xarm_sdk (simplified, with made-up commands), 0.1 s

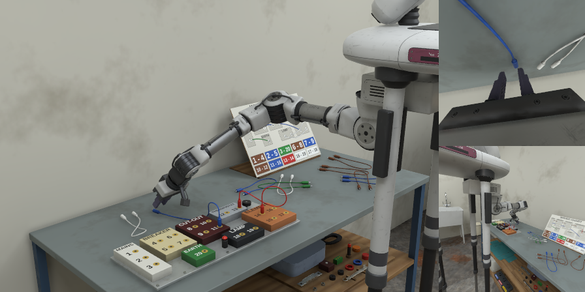R 849 345 39, 65 5 -76, -8 100 -1, 26. Base. Camera -552 1342 772, 70 -64 -30, -68 -73 -2
arm.set_servo_cartesian([849.1, 344.6, 38.9, -179.6, 40.4, -175.0])
arm.set_gripper_position(203)
base.move(0.0, 0.0, 0.0)

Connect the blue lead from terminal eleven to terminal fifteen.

arm.set_servo_cartesian([853.6, 352.7, 21.3, -179.6, 41.1, -175.2])
base.move(0.0, 0.1, 0.0)
